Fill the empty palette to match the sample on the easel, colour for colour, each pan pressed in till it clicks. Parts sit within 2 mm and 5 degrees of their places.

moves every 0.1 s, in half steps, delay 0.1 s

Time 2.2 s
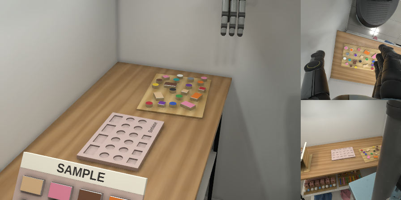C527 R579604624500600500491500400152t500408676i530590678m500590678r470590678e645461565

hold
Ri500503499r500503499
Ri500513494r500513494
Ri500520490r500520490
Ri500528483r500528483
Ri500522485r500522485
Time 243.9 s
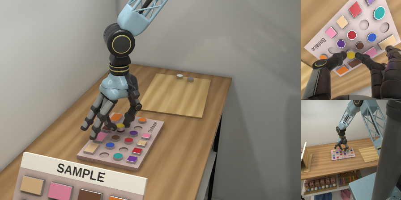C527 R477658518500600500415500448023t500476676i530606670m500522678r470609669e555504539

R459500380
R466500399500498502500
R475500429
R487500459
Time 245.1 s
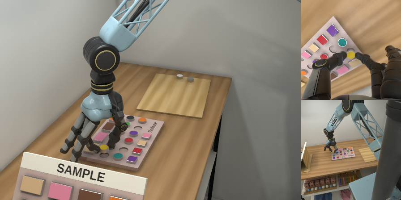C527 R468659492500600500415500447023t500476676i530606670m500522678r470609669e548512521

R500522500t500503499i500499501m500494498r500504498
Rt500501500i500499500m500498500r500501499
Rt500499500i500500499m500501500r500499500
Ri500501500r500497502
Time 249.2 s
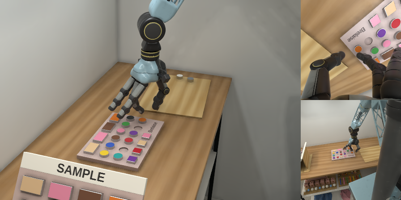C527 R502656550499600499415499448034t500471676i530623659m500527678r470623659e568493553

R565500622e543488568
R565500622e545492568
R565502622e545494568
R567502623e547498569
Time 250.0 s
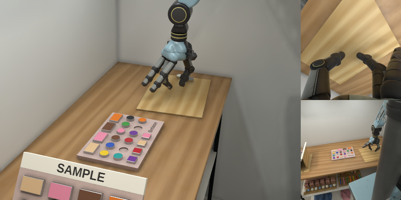C527 R529656601500600499414499449034t500471676i530623659m500527678r470623659e588490582

R565506620e550512563
R559506609e545512556
R550506591500502500500e539512545
R536504567
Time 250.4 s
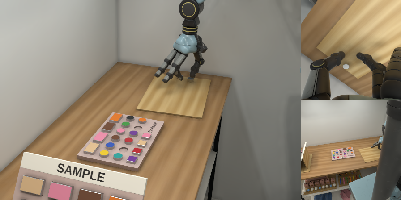C527 R542658624500600500413500450034t500471676i530623659m500527678r470623659e598492596

R523502546
R512500522
hold
hold
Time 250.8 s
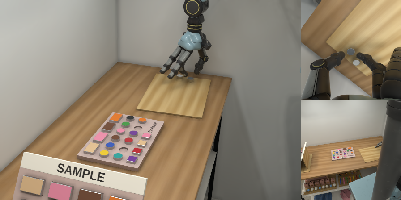C527 R546658633500600499413500451034t500471676i530623659m500527678r470623659e603494601

hold
R500506500
R500512500
R500524500
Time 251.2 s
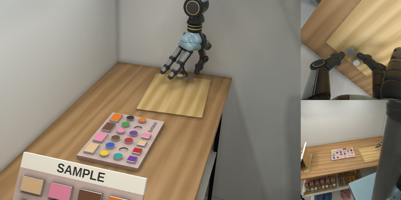C527 R546659633500600500413500451034t500471676i530623659m500527678r470623659e603494601

R500530500
R500526500
R500516500
R500508500
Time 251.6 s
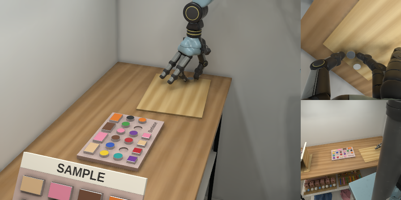C527 R546664633500600500413500451034t500471676i530623659m500527678r470623659e600497603

hold
Rt500503500i500502498m500497500r500502498
Rt500505500m500495500
hold
Rt500505500m500495500
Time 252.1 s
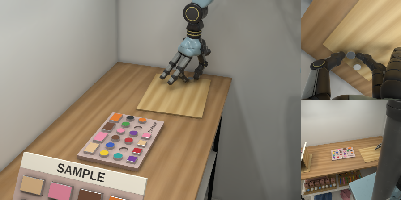C527 R546664633500600500413500451031t500472676i530622659m500526678r470622659e600498603

Rt500505500m500495500
Rt500505500m500499500
Rt500503499i500502498m500496499r500502498
Rt500503498i500498501m500495498r500499501
Rt500505498i500496503m500493498r500497503
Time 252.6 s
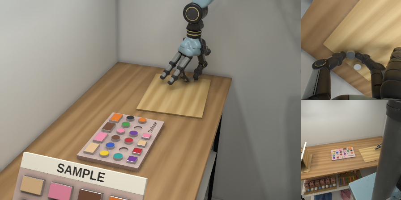C527 R546664633501600500413501451025t500474676i530622660m500523678r470622660e600498603

Ri500497503r500496503
Ri500499500r500496503
hold
Ri500499500r500495503
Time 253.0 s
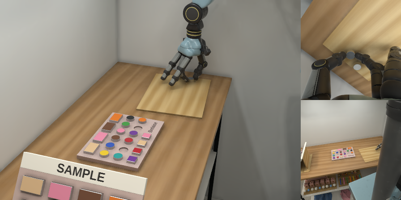C527 R546664633500600500413500451024t500475676i530615665m500522678r470617664e600498603

R500500498i500494504r500495503
R500494498i500493505r500495504
R500486500r500495503
R500478500
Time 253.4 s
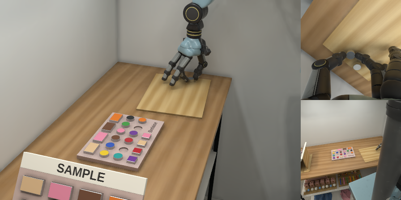C527 R546664633500600500413500451024t500475676i530611667m500522678r470612667e600497603

R497476495t500504499r500499501
R494476487r500499500
R482480464
R466488436r500499500
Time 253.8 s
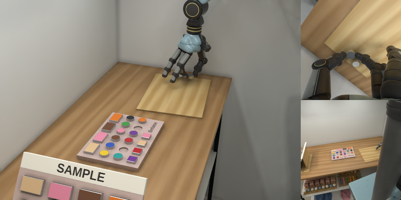C527 R545659632500600500413500451024t500475676i530608669m500522678r470609669e602495601

R449496406
R438498386500502500500
R435500378
R434500375
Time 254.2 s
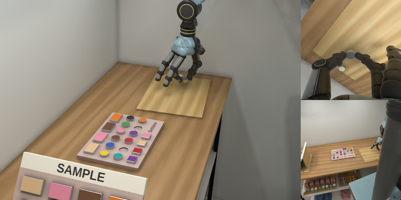C527 R536658614500600500413500451024t500475676i530608669m500522678r470608669e594492591

R434500375
R436500376500502500500
R436500376
R434500375
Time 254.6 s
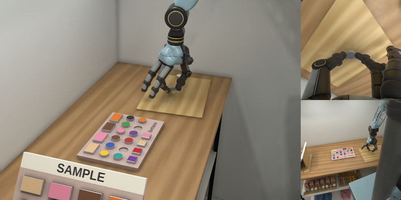C527 R523658589500600500412500452024t500475676i530608669m500522678r470608669e582491576

R434500375
R433500377500502500500
R433500377
R434500375
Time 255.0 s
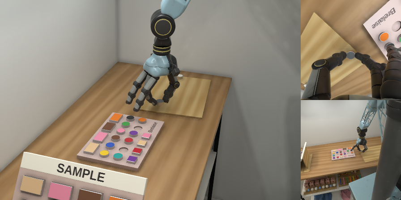C527 R509658563500600500412500453024t500475676i530608669m500522678r470608669e572492561

R439500382
R443500393e466518446
R455500417498502502500
R469500444
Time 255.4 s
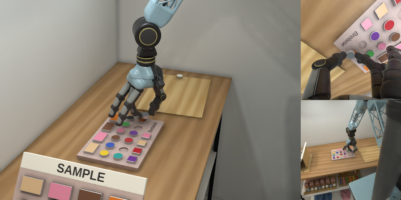C527 R497658539501600500411501454024t500475676i530608669m500522678r470608669e563495546

R485500471
R496500487
hold
hold
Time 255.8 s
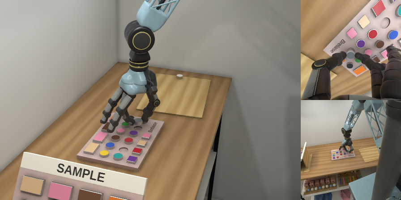C527 R492658531500600500411500454024t500475676i530608669m500522678r470608669e561497543

hold
R500508500
R500518500502500500500
R500524500
